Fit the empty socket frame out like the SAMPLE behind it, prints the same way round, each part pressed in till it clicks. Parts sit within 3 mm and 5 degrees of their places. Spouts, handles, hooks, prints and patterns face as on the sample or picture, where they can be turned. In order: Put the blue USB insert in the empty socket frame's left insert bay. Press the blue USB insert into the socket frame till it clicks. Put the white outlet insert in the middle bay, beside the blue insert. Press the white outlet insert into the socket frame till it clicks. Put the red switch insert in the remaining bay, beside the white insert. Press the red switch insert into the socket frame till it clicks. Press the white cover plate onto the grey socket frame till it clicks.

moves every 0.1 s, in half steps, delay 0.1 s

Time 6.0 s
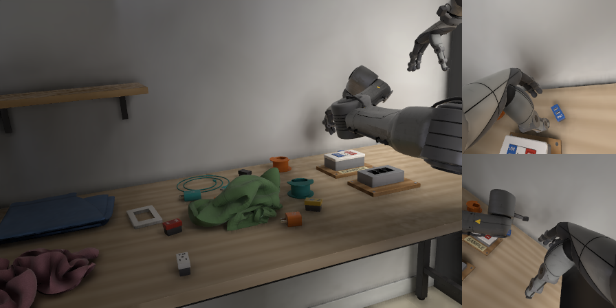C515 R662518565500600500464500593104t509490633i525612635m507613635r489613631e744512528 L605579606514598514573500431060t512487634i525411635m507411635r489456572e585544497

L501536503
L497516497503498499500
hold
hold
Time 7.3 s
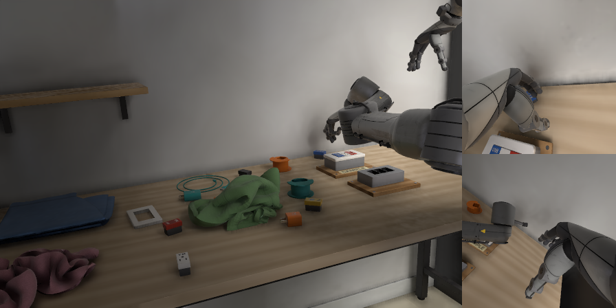C515 R662518565500600500464500593104t509490633i525612635m507613635r489613631e744512528 L606584607515598516574500433060t512487634i525411635m507411635r489456572e586547497

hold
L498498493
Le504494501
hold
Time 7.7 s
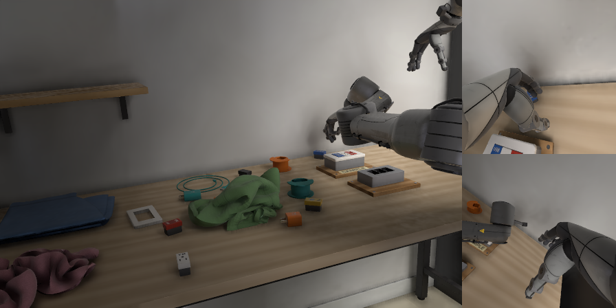C515 R662518565500600500464500593104t509490633i525612635m507613635r489613631e744512528 L606584607515598516574500433060t512487634i525411635m507411635r489456572e585546497

Lt500498500i500502500m499502500
L498490495t501495500i500505500m499505500
L498486495m500505500
L497478497t501496500i500505500m500505500
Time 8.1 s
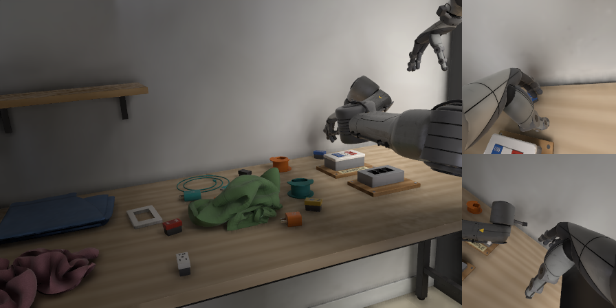C515 R662518565500600500464500593104t509490633i525612635m507613635r489613631e744512528 L605583607515598516574500433052t513483634i525415635m507415635r489456572e585546497

L497472497499504502500t501496500i500505500m500505500
L496468499496514505500
L492468499493524508500t500494499i500503499m500503499r500500499
L489470500490536511500t502477495i499511498m500511497r500500497
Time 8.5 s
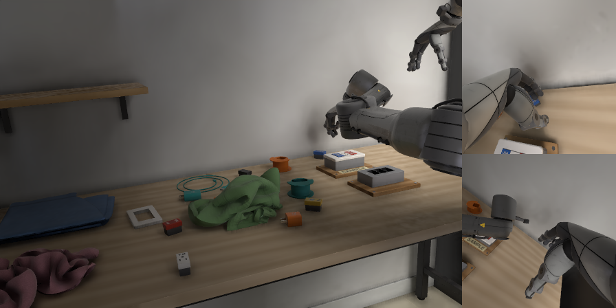C515 R662518565500600500464500593104t509490633i525612635m507613635r489613631e744512528 L604577607512599512567500426042t514479634i525420635m507420635r489456572e585541498

L484472503488544515500t500501500i500501500m500501500r500500499
L482476504490546518500t499506501i500497501m500497501r500500501
L479480505491546518500
L475488504493546519500
